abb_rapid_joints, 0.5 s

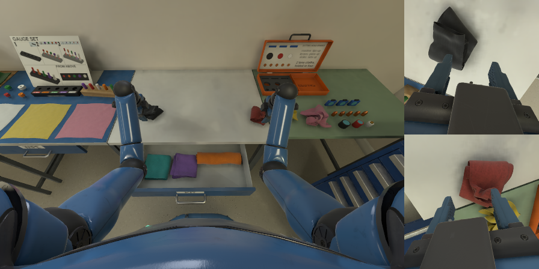R joints 13 30 93 4 -105 -101, 639 -330 886, 31 0 -95, 95 0 31, 64. L joints 10 32 90 4 -104 -99, 652 306 886, 31 -1 -95, -95 1 -31, 64. Torso joints 585. Base. Head 0 56. Camera 102 0 1499, 56 0 -83, 0 -100 0
T_ROB_R: MoveAbsJ [13.2,30.5,92.9,4.1,-105.4,-101.4], vmax, fine, tool0;
T_ROB_R: g_MoveTo 63.9;
T_ROB_L: MoveAbsJ [10.3,31.8,90.4,3.6,-104.4,-99.3], vmax, fine, tool0;
T_ROB_L: g_MoveTo 63.8;
Set_torso [584.9];
Set_base [0.0,0.0,0.0];
Set_head [-0.1,56.1];

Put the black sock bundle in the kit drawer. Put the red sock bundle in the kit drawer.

T_ROB_R: MoveAbsJ [13.2,31.6,91.0,4.0,-105.2,-101.5], vmax, fine, tool0;
T_ROB_L: MoveAbsJ [10.7,33.1,88.4,3.6,-103.8,-99.4], vmax, fine, tool0;
Set_head [-0.2,56.0];
